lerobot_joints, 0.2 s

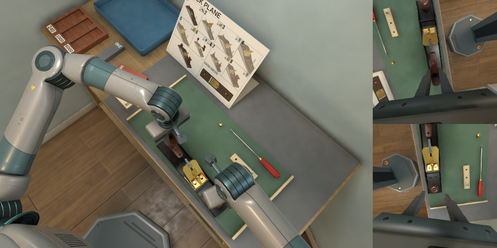R joints 119 51 -102 123 -70 89 11, 480 -244 160, 1 0 -100, 87 -50 1, 64. L joints 106 17 -89 99 -74 93 -24, 549 2 161, 0 0 -100, -96 29 0, 24. Torso joints 621. Base. Camera 324 -221 1012, 32 23 -92, 57 -82 0
{"right_j1.pos": 118.8, "right_j2.pos": 50.6, "right_j3.pos": -101.8, "right_j4.pos": 123.4, "right_j5.pos": -69.7, "right_j6.pos": 89.1, "right_j7.pos": 10.7, "right_grip.pos": 50, "left_j1.pos": 106.5, "left_j2.pos": 17.0, "left_j3.pos": -89.2, "left_j4.pos": 99.4, "left_j5.pos": -73.6, "left_j6.pos": 92.7, "left_j7.pos": -23.8, "left_grip.pos": 19, "t1.pos": 621.3, "forward.pos": 0.0, "left.pos": 0.0, "turn_left.pos": 0.0}

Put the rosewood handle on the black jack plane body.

{"right_j1.pos": 118.8, "right_j2.pos": 50.6, "right_j3.pos": -101.8, "right_j4.pos": 123.4, "right_j5.pos": -69.7, "right_j6.pos": 89.1, "right_j7.pos": 10.7, "right_grip.pos": 50, "left_j1.pos": 103.9, "left_j2.pos": 17.2, "left_j3.pos": -90.6, "left_j4.pos": 100.9, "left_j5.pos": -76.3, "left_j6.pos": 90.7, "left_j7.pos": -23.0, "left_grip.pos": 11, "t1.pos": 621.4, "forward.pos": 0.0, "left.pos": 0.0, "turn_left.pos": 0.0}
